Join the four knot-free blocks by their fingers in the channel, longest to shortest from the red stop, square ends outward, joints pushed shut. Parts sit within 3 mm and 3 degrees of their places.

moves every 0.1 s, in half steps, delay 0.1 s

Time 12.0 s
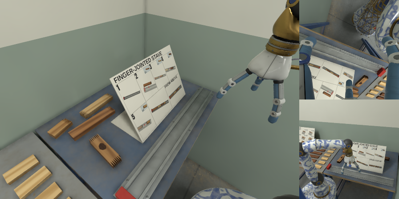C540 R576566332500600500433500426142t500418647i571541647m429541647e572496251

hold
B504496500
B513487500
B523477500
B528472500
B526474500
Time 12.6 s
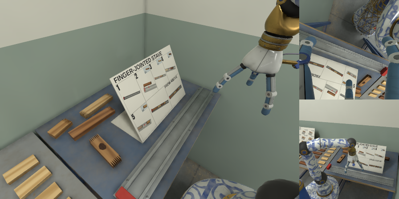C540 R575566341500600501433500426142t500418647i571541647m429541647e571496258

B517482500
hold
hold
hold
hold
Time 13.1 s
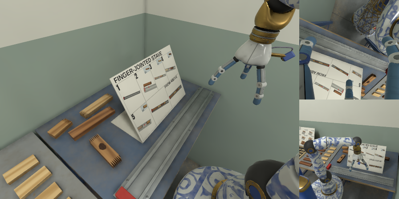C540 R575566349500600501433500426142t500418647i571541647m429541647e571496268

hold
hold
hold
hold
R472496506500508500500t500505500i496498500m504498500
R442494513500516500500t500510500i491495500m509495500
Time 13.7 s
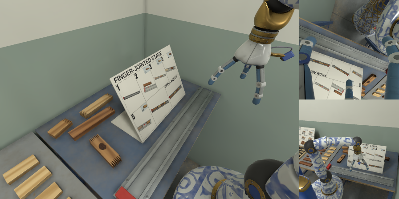C540 R575566350500600500433500426142t500418647i571541647m429541647e571496268

R415492517500522500500t500511500i490494500m510494500
R400492519500528500500t500510500i491495500m509495500
R393490519500530500500t500507500i491495500m509495500
R388490519499530502500t500506500i491495500m509495500
R390490520501530503500t500505500i491495500m509495500
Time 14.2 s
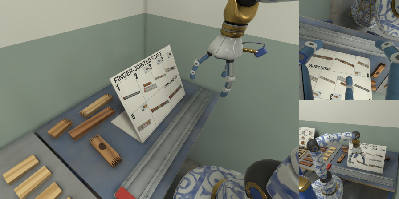C540 R553564354501600500419501442117t500433647i558533647m442533647e569495274

R390490520501530503500t500506500i491495500m509495500
R389490517501530503500t500507500i491494500m509494500
R389490514500530500500t500508500i491494500m509494500
R390490513502530501500t500508500i496498500m504498500
R390490508501530503500t500508500i496498500m504498500
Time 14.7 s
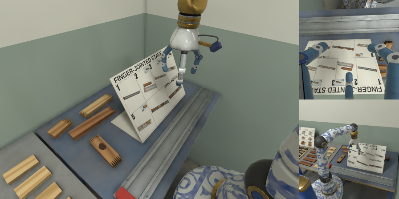C540 R524561358501600500406501467090t500443647i544525647m456525647e562496287

R390490505501530503500t500508500
R391492504501530503500t500499500i495497499m505497499
R390492501501528503500t500508499i485491497m515491497
R391494497502526501500t500502500i498499500m502499500
R393508489502526501500t500503500i504502501m496502501
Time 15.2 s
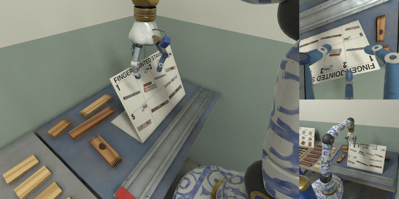C540 R494558360500600500400500494073t500451647i536521646m464521646e549501300

R396528481499528502500t500499500m492505501
R405542475499530502500
R408554472502532501500
R415564477502532501500
R423574487501530503500
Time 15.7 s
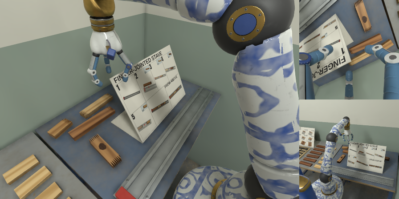C540 R467566354501600500402501521076t500454647i540523647m460523647e533510307

R432586499501528503500
R440592509501528503500
R448594519501526503500
R452598526502524501500
R457600530502524501500
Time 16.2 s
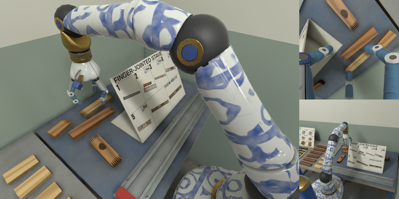C540 R449588354501600500411501545077t500453647i540523647m460523647e518522312

R461598532501522503500
R468590532501520503500
R473580530502516501500
R479564525502512501500
R484546521502510501500
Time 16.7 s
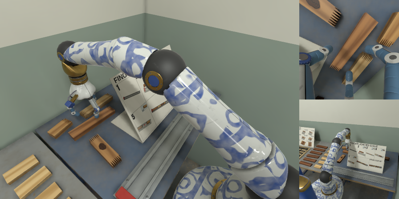C540 R439613361501600499421501562077t500453647i540523647m460523647e507540318

R494524513
hold
hold
hold
hold
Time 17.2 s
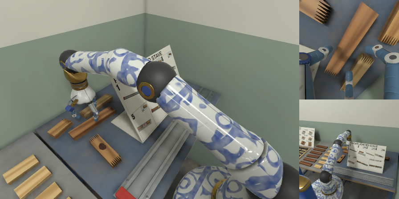C540 R437619364500600500424500565077t500453647i540523647m460523647e504545320

hold
R499522497
R498542496
R498548496499500502500
R501540498
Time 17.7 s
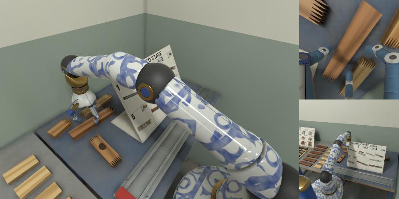C540 R437625364500600500424500565077t500453647i540523647m460523647e504547320

R501522498
R500506500
R500500500
hold
Rt500503500i497499500m502498500
Rt500508500i492496500m507496500
Rt500512500i489494500m510494500
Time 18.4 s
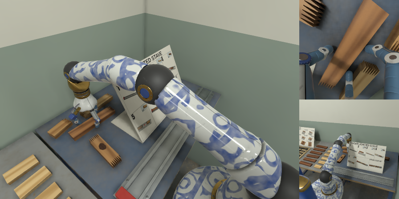C540 R437629364499600500424500565076t500454647i540523647m460523647e504548321

Rt500512500i490494500m510494500
Rt500502499i497498498m503499499
Rt500503498i496496497m504497498
Rt500506498i494495497m505495498
Rt500507498i495495498
Rt500510498i494494499m505495499
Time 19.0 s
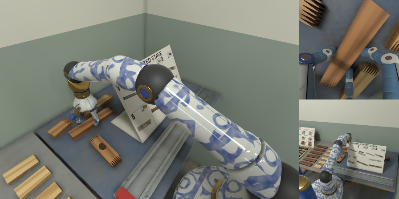C540 R437629364499600500424500565054t500462646i528518645m471518646e504548321

Rm505495499
Rt500510498i496494499m504495499
R500496500t500509498i497494499m503494499
R500484500
R503470495
R514460471i498493499m502493499
R528456442
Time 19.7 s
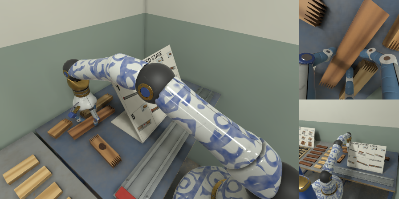C540 R437626363499600500424500565052t500462646i527517646m472517646e504546320

R537460419
R542470408
R544480402499498497500i499493499m501493499
R545486403
R549488405
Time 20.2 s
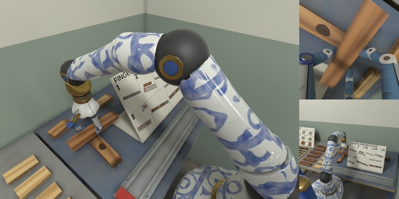C540 R446618343499600500424499565052t500462646i527517646m472517646e514524308

R554488409498498499500
R561486411498496499500
R567484417
R577482431499498497500
R586484451499498497500
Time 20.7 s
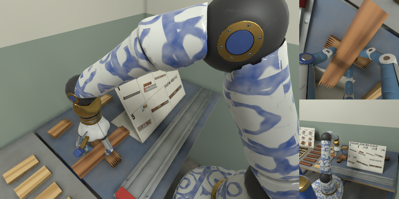C540 R461615319499600500423499563052t500462647i527517646m472516646e527509295

R593488488498496499500
R596496521498496499500
R597508531
R596516521499498497500
R588522499499498497500
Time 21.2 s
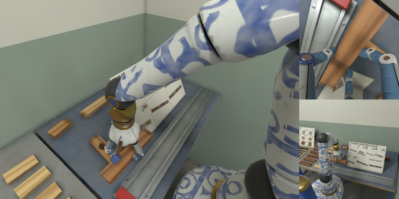C540 R486614317498600500421499561052t500462647i527516646m472516646e544500289

R577526480
R558522473
R542516475
R524508485
hold
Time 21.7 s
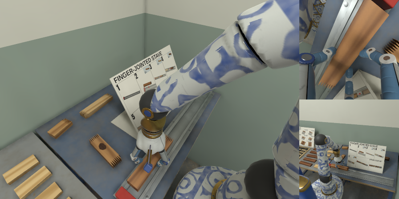C540 R504620313499600500421499561052t500462647i527516646m472516646e553497285

R500500500
hold
hold
R497506501
R496512500
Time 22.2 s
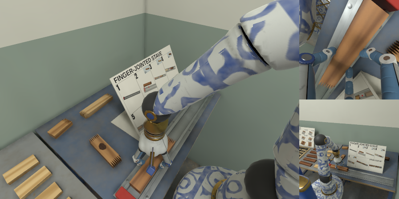C540 R505620312499600500421500561052t500462647i527516646m472516646e553497285

R494516498498498499500
R496516500
R497516501
R497514501
R494510494
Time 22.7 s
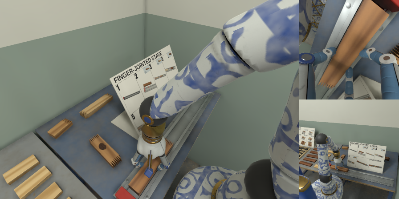C540 R504624312500600499420501560052t500462647i527516646m472516646e549498288

R490508489
R489504484
R486500481
R491498487
R496498495
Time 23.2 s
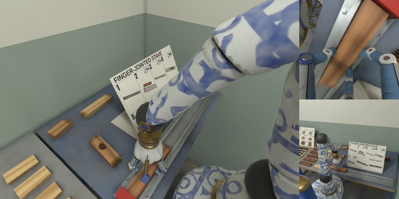C540 R501626309500600499420500560052t500462647i526516646m472516646e546499288

Rt500511497i501494499
hold
R498500496t500508498i500496500m501495499
Rt500503500i500498500m500498500
Rt500499500i501500500m500501500
Rt500499500i502500500m499500500
Rt500498500i503501500m499501500
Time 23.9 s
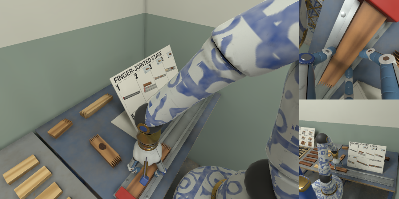C540 R501626308500600499420500560054t500460647i526517646m470517646e546499288

Rt500498500i503501500m498501500
Rt500495500i507503500m493503500
Rt500492500i512505501m491505500
Rt500495500
Rt500499499m495503500
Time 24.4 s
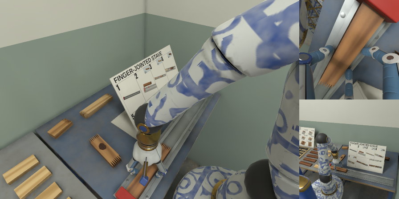C540 R501626308500600499420500560070t500453647i535521646m463521646e546499288

Rt500501500
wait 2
R500494500
R500482500e503482502
R500466500e502466504
R502454501e504456500
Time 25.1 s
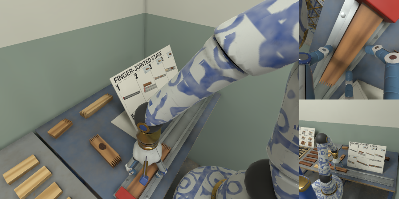C540 R501625308500600499420500560076t500453647i539523647m460523646e547498288

R500450500e508456495
R500452500e505456496
R500460500e500458500
R500460500e500458500
R500464500e496460502
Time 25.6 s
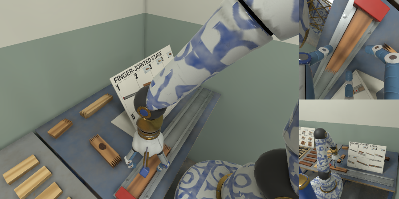C540 R501612308500600499420500560076t500453647i539523647m460523646e548487287

R500478500e488468507
hold
hold
hold
hold
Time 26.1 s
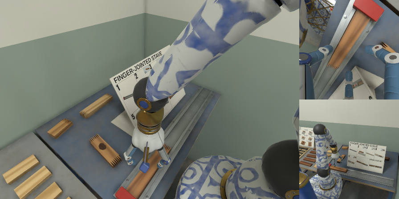C540 R501608308500600499420501560076t500453647i539523647m460523646e546480288

hold
B504498500
B513495500
B522491500
R498502503500500500500 B526490500
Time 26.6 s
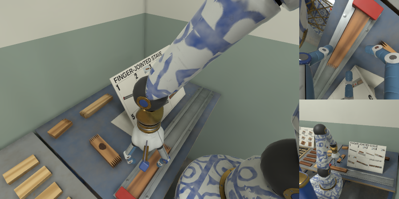C540 R500607310500600500420500560076t500453647i539523647m460523646e545480290

B524491500
R501498498 B516494500
hold
hold
hold
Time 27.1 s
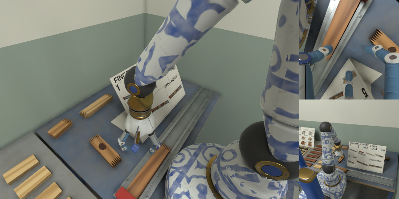C540 R495608320500600499420500560076t500453647i539523647m460523646e540480299

hold
hold
hold
R472502503
R440506509
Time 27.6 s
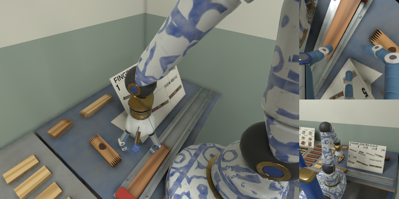C540 R495608320500600500420500560076t500453647i539523647m460523646e540480299

R415510517
R406510525
R408510541501498503500
R411510557
R422510571501498506500
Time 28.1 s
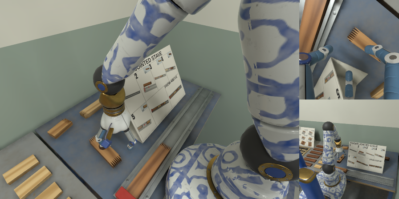C540 R474610325500600499420501560076t500453647i539523647m460523646e526487306

R429512581
R435512584502498504500
R437512588
R444514592502500504500
R451516595502500504500
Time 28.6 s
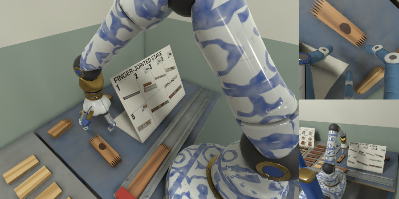C540 R455613346499600500419499558076t500453647i539523647m460523646e513500318

R458516599502498504500
R462516601
R465516603502500504500
R469516604502500504500
R472514596502498504500
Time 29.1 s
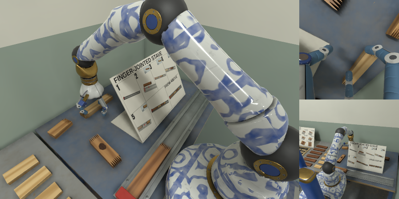C540 R443617372497600500418497558076t500453647i539523647m460523646e506517332

R474512585502498504500
R478510569502498504500
R483506553
R491502530
hold
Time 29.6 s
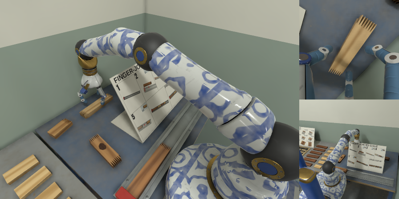C540 R437620392495600501417496556076t500453647i539523647m460523646e501539341

hold
hold
R500520507501500503500
R499538509
R500542507
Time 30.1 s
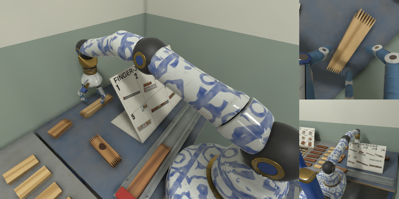C540 R437622393494600501418494556076t500453647i539523647m460523646e501541342

R500536504
R499520502
R500508500
hold
hold
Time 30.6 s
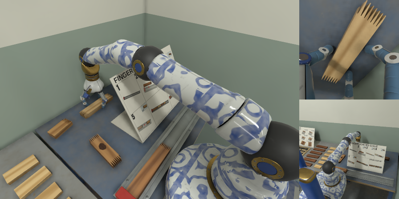C540 R436629394494600501418494556076t500453647i539523647m460523646e501546343

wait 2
Rt500506500i495497500m505497500
Rt500511500i490494500m510495500
Rt500512500i489494500m510494500
Rt500502500i498499500m502499500
Rt500503499i497498499m503498499
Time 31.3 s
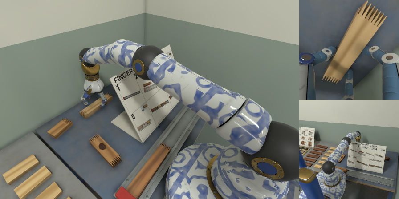C540 R436629394494600502418494556059t500462647i532519647m467519647e501546343

Rt500506498i494495498m506495498
Rt500507498i493495497m508495498
Rt500510498i491494498m509494498
Rt500511498i494494498
Rm504494499
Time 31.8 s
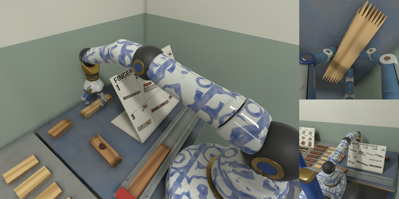C540 R436629394494600502418494556051t500463647i526518645m474518645e501546343

Rt500510498i498494499m502494499
R500492500i498493499m501493499
R500478500
R510456499
R527432496
R542412494i499492499m501493499
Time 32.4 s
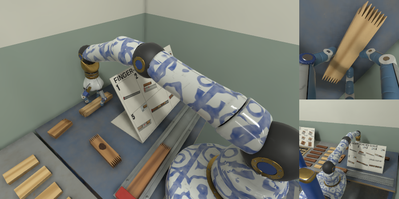C540 R437625394494600502418494556050t500462647i525517646m474517646e501542343

R549402491500500500500i496495498m505495498
R550398492
R549398493
R549398493
R548396492
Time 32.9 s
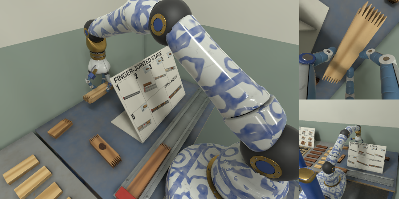C540 R449600393493600502418493556049t500463647i524518645m475518645e512517339

R545394493499502497500
R544394495
R545398493498502499500
R551400487
R563410479
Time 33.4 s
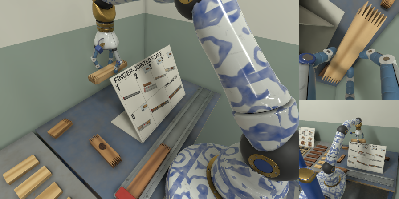C540 R461573391493600503418493557049t500463647i524518645m475518645e523502332

R577428469498502499500
R589454462
R597478453
R597508453499502497500
R591536458
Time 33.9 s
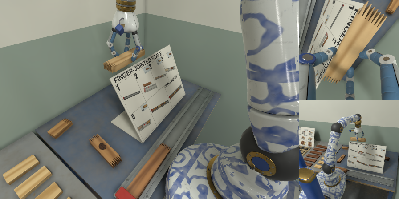C540 R482557382493600503419492558049t500463647i524518645m475518645e539486319

R580562468
R567582476
R558592480
R554594478
R557590474
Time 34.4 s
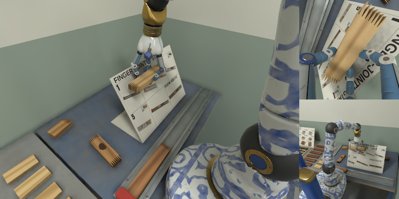C540 R502575374493600503420493559049t500463647i524518645m475518645e548481310

R560588469500502500500
R560584465
R562580462
R566580459
R566578459
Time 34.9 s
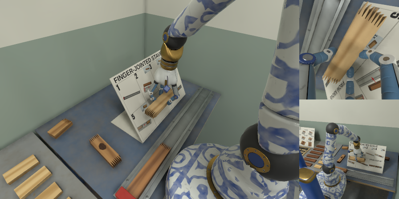C540 R518599366493600503420493560049t500463647i524518645m475518645e550481311

R562574459
R557566463498502499500
R547552468
R538542474
R525526483
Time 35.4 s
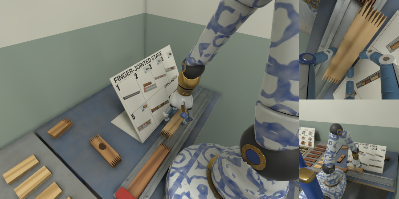C540 R533617356493600502421494561049t500463647i524518645m475518645e552483318

hold
R501500498
hold
hold
R497506501
